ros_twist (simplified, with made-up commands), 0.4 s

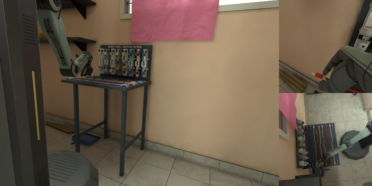R 740 250 732, 0 48 -88, 100 -2 -1, 8, tips 19 37 149, 21 76 150, 8 53 89, -13 49 80. Base. Camera -565 -648 887, 95 23 -20, 24 -97 5

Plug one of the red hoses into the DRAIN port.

twist: {linear: {x: 0.006, y: 0.026, z: -0.021}, angular: {x: -0.36, y: 0.01, z: -0.11}}
gripper: {position: 0.010}
thumb: {thumb_x: 0.000, thumb_y: 0.000, thumb_z: 0.000}
index: {index_x: 0.000, index_y: 0.000, index_z: 0.000}
middle: {middle_x: 0.000, middle_y: 0.000, middle_z: 0.000}
ring: {ring_x: 0.000, ring_y: 0.000, ring_z: 0.000}
cmd_vel: {linear: {x: 0.000, y: 0.000}, angular: {z: 0.000}}
